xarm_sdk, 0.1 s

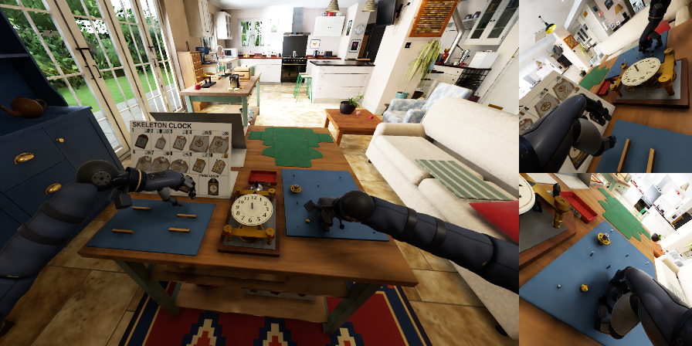R 535 -187 14, 0 0 -100, 100 2 0, 15, tips 18 26 107, 17 69 109, 6 44 74, -10 40 66, -21 39 59. L 519 270 111, 18 -19 -97, -67 70 -26, 25, tips 15 -27 124, 24 -67 125, 6 -67 125, -10 -41 66, -22 -39 60. Base. Camera 137 6 513, 80 5 -60, 6 -100 0
right.set_servo_cartesian([534.6, -187.2, 13.6, 180.0, 0.1, 91.3])
right.set_gripper_position(137)
right.move_thumb(17.5, 26.0, 106.7)
right.move_index(16.9, 69.3, 108.7)
right.move_middle(6.4, 43.5, 74.2)
right.move_ring(-9.7, 40.3, 66.2)
right.move_little(-21.5, 39.2, 59.5)
left.set_servo_cartesian([519.3, 270.4, 111.4, -164.9, 0.0, -136.3])
left.set_gripper_position(225)
left.move_thumb(15.0, -26.6, 124.5)
left.move_index(23.6, -67.3, 125.3)
left.move_middle(5.9, -66.9, 125.4)
left.move_ring(-9.8, -40.6, 66.3)
left.move_little(-21.6, -38.9, 59.6)
base.move(0.0, 0.0, 0.0)

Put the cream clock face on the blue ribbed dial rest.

right.set_servo_cartesian([534.7, -187.1, 30.6, 180.0, 0.1, 91.3])
right.set_gripper_position(121)
right.move_thumb(17.6, 26.2, 106.7)
right.move_index(16.9, 67.7, 108.1)
right.move_middle(6.4, 43.6, 74.4)
right.move_ring(-9.8, 40.3, 66.5)
right.move_little(-21.3, 39.2, 59.4)
left.set_servo_cartesian([519.0, 270.7, 111.5, -164.8, 0.0, -136.3])
left.set_gripper_position(228)
left.move_thumb(15.1, -26.4, 124.5)
left.move_index(22.9, -67.2, 125.5)
left.move_middle(5.9, -67.1, 125.5)
left.move_ring(-9.8, -40.6, 66.5)
left.move_little(-21.4, -38.9, 59.5)
